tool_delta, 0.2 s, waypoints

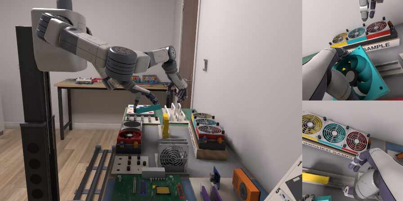R 122 233 1094, -25 92 30, 92 32 -23, 41, tips 15 19 124, 23 74 126, 6 75 125, -10 40 66, -22 39 59. L -12 313 1163, 22 95 -20, -94 16 -29, 96, tips 15 18 120, 21 -113 119, 4 -112 123, -13 -112 119, -28 -106 101. Base. Camera 1299, 1 22 97, 100 -3 0

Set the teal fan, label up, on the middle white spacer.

R519492527488490490501t500500500i500500499m500500500r500500500l500500500 L468533508490488512500t496489503i500510503m501510502r501506502l500500500 B500500500
